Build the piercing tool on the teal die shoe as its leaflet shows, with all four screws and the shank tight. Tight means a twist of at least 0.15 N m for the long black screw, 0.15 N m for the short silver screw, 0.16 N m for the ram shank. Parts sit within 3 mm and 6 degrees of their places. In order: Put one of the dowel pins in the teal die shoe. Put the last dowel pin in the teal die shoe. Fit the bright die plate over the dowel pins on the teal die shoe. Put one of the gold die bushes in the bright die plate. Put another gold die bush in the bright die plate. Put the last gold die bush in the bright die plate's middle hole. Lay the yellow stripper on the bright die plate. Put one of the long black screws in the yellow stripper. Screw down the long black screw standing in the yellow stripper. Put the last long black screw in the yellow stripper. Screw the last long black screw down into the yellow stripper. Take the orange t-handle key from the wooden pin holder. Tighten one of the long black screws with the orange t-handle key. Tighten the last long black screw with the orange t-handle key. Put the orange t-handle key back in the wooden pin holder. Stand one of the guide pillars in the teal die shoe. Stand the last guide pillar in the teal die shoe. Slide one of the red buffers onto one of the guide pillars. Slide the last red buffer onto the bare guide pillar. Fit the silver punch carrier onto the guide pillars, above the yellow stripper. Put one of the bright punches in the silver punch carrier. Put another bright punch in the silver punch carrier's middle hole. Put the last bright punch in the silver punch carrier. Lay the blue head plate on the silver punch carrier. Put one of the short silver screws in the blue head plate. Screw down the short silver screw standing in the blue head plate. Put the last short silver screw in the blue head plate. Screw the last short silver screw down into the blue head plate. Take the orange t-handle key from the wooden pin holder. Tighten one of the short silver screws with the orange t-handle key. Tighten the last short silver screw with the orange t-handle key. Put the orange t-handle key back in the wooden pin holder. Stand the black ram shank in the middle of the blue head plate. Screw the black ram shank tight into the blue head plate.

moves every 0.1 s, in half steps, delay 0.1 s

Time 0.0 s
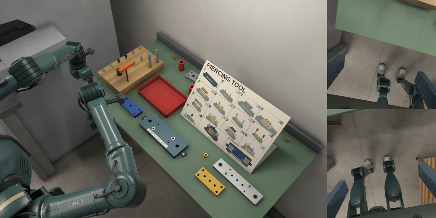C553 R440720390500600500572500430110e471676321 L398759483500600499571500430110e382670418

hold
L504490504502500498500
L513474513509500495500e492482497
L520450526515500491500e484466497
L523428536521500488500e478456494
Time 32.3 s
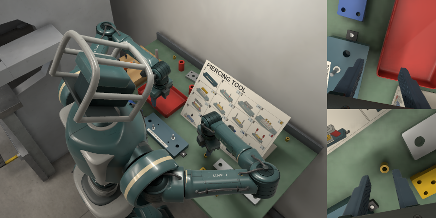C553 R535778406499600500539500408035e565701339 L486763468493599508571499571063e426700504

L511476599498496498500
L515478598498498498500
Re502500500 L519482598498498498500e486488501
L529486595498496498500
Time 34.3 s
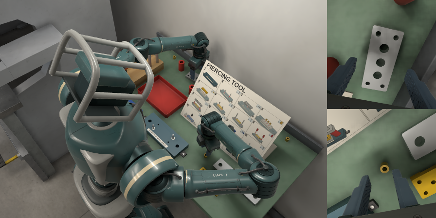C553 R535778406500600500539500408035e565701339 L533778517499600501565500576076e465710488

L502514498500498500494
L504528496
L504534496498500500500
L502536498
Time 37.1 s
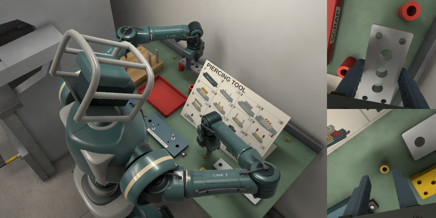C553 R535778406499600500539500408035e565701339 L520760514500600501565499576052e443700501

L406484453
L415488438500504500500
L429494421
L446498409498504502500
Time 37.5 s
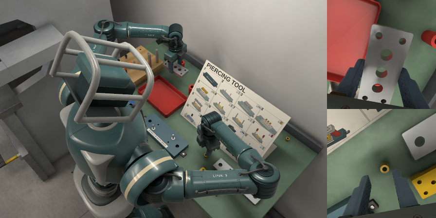C553 R535778406499600500539500408035e565701339 L500757503501600501567499574052e424699505

L465502400498504502500
L480504396
L492506393498504500500
L500508392
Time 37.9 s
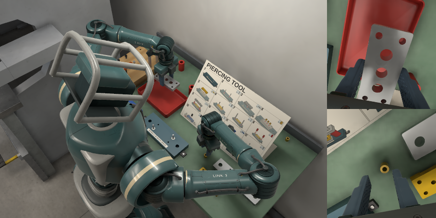C553 R535778406499600500539500408035e565701339 L493759481500600501569499573052e424699505

L502512394500504500500e555500493
L504512394500504500500e561500492
L502514394500504500500e572508487
L500516396500504500500e574510481
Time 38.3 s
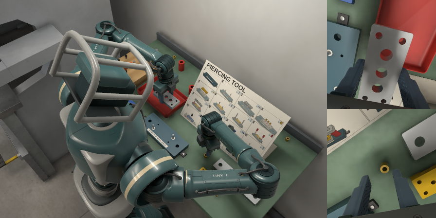C553 R535778406499600500539500408035e565701339 L494762457500600501571499571052e437701502

Re502500500 L493518399498504500500e572512477
L487522404498504500500e567516474
L483522422
L485520446500502500500
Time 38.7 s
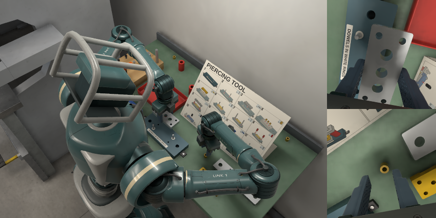C553 R535778406499600500539500408035e565701339 L493767438500600501573499569052e449703498

L489516471
hold
hold
hold
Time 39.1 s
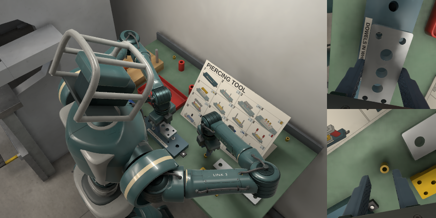C553 R535778406499600500539500408035e565701339 L490770430500600501573499568052e455706495

hold
L498508500
L498520498
L500522498
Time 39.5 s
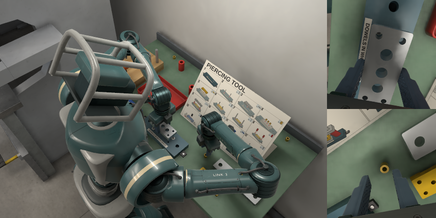C553 R535778406499600500539500408035e565701339 L490773430500600501573499568052e455708495

L500516500
L500508500
hold
hold
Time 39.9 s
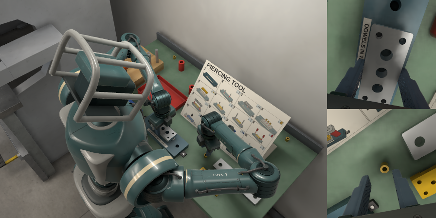C553 R535778406499600500539500408035e565701339 L490776430500600501573499568052e455710495

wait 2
L500508500
L500522500
L498526500
L498518500
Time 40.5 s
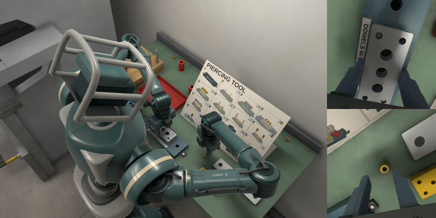C553 R535778406499600500539500408035e565701339 L490780430500600501573499568052e455712495

L500508500
hold
hold
hold
L500504500500500500514
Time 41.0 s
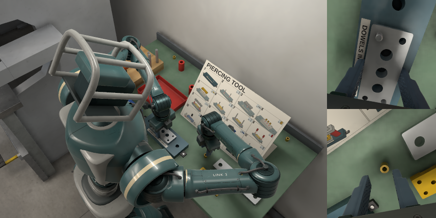C553 R535778406500600500539500408035e565701339 L490782430500600500573500568052e455713495

hold
hold
hold
hold
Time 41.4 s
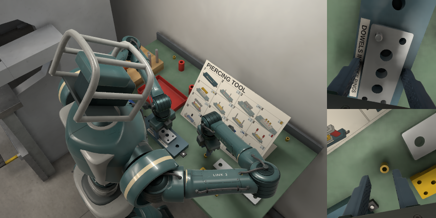C553 R535778406499600500539500408035e565701339 L490782430500600500573500568066e455713494

hold
L500490500
L500474500
L499462506500502500500
L501456516500504500500
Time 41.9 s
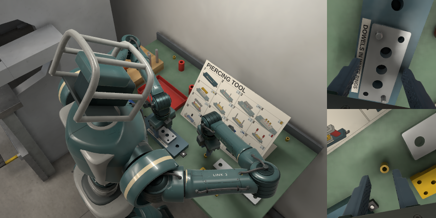C553 R535778406499600500539500408035e565701339 L490777431500600500574500568066e454710495

L504460541502508502500
L507466571504514502500
L510472591504518502469
L509478599504520504500
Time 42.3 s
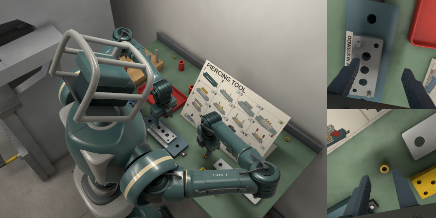C553 R535778406499600500539500408035e565701339 L492769445499600502580499560061e444704500

L509482603506520505500
L510484605506520505500
L511488603506520503500
L511490603506520503500
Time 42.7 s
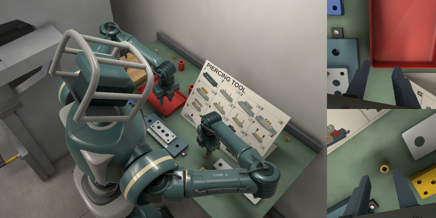C553 R535778406499600500539500408035e565701339 L494766468497600506588500547035e432700503

L511492603508520503500e474486504
L511492603508520503500
L510494605506520503500
L510496605506520503500
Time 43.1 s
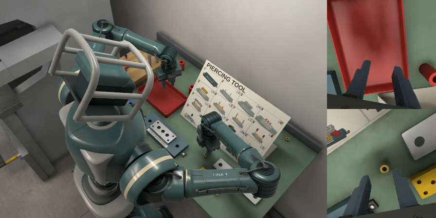C553 R535778406499600500539500408035e565700339 L496764491496599511594500533035e427698504

L512496606508520501500
L513498604508520501500
L511500603506520501500
L511504603506520501500
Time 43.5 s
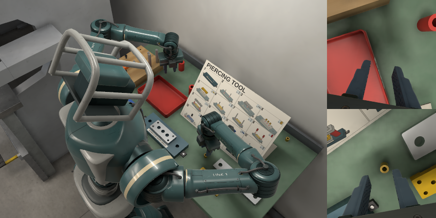C553 R535778406500600500539500408035e565700339 L498764515497599516598500519035e426698504

L513506604508520501500
L515508604508520501500
L515512602508520499500
L513518602508520499500
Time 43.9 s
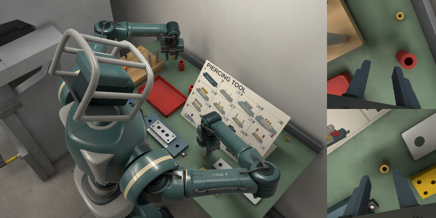C553 R535778406500600500539500408035e565700339 L501766538499598521600500504035e431700504

L511528597506520501500
L514538588506518499500
L512544565506516499500
L506542539506510499500
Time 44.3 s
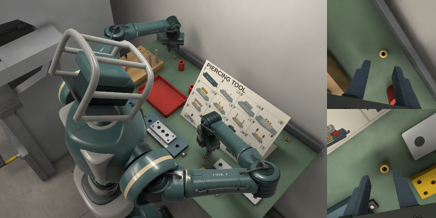C553 R535778406500600500539500408035e565700339 L503774557502597525600500490035e441706501

L505530516504506498500
L504514504
L502504498500500500500
hold
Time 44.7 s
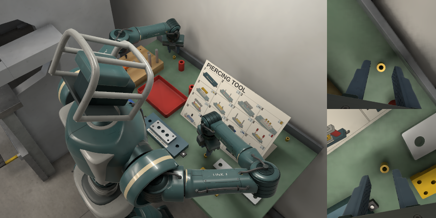C553 R535778406500600500539500408035e565700339 L503778559503597526599500488035e443708500

hold
hold
Re500508496 L502518500500500500494e502518498
L504536498
L504542498
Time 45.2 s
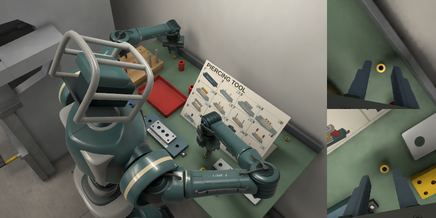C553 R535778406500600500539500408035e565702339 L503782559503597526599500488029e444712500

R500498500 L502532498
L500522498
hold
hold
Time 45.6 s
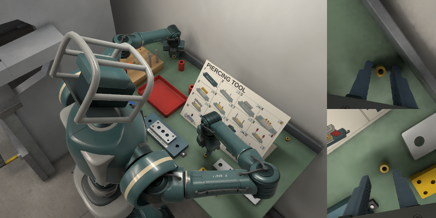C553 R535778406500600500539500408035e565701339 L504786559503597526599500488029e446714498

hold
L498500500500500500471
hold
hold
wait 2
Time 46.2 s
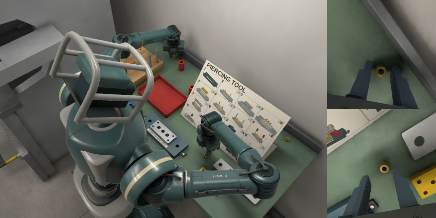C553 R535778406499600500539500408035e565701339 L504786559503597526599500488029e446714499

hold
hold
hold
L500490500
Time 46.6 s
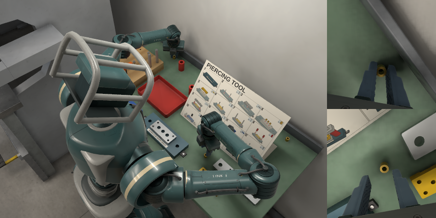C553 R535778406499600500539500408035e565701339 L504786559503597526599500488015e446714499

L500470498500498500500
L499448488500496500500
L496428474498492500500
L490424453496486500500
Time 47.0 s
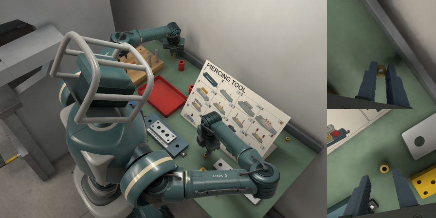C553 R535778406499600500539500408035e565701339 L503778557503597526599500490015e441708501

L487432428496482500500
L486446412496482502500
L485460404494480501500
L483474398494478499500
